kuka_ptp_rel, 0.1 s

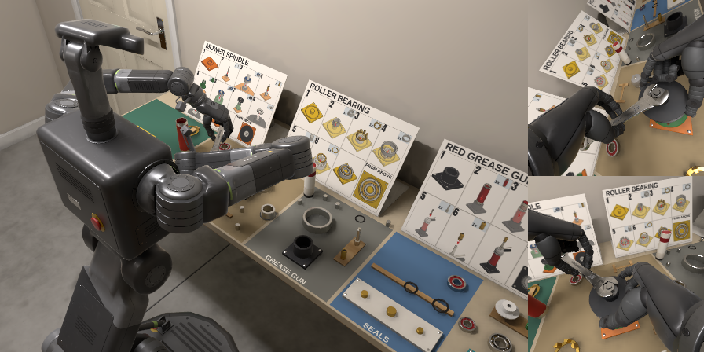R joints 83 9 -114 125 -162 95 -10, 368 75 115, 34 59 -73, 87 -50 0, 59, tips 15 -2 125, 15 97 126, 7 45 63, -10 43 56, -22 42 51. L joints 71 54 -75 113 76 -57 4, 446 141 146, 1 0 -100, -59 80 -1, 14, tips 15 -32 124, 23 -61 125, 6 -61 125, -10 -43 56, -22 -42 51. Torso joints 357. Base. Camera -384 -811 1054, 56 51 -65, 67 -74 0

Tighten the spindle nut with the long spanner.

R: GRIP(43.1)
L: PTP_REL {A1 0.12, A2 -0.59, A3 0.13, A4 -1.01, A5 1.53, A6 -0.13, A7 -2.40}
L: GRIP(0.0)
